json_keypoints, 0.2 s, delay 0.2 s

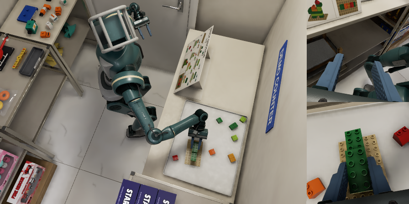R 373 -567 86, -26 -66 -70, -93 36 0, 31. L 220 249 144, 23 -85 -47, -97 -26 0, 46. Base. Camera 130 -948 1741, 3 40 -92, 98 -18 -5
{"right": {"points": [403.7, -487.4, 170.1, 396.2, -575.9, 85.6, 348.9, -557.6, 85.7]}, "left": {"points": [192.3, 351.3, 199.7, 188.4, 240.3, 143.6, 252.2, 257.6, 143.9]}, "base": [0.0, 0.0, 0.000]}

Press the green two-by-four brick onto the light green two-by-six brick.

{"right": {"points": [402.9, -488.6, 156.0, 381.2, -571.6, 71.4, 362.6, -564.3, 71.4]}, "left": {"points": [192.2, 351.4, 199.5, 188.3, 240.3, 143.5, 252.2, 257.7, 143.8]}, "base": [0.1, 0.0, 0.000]}
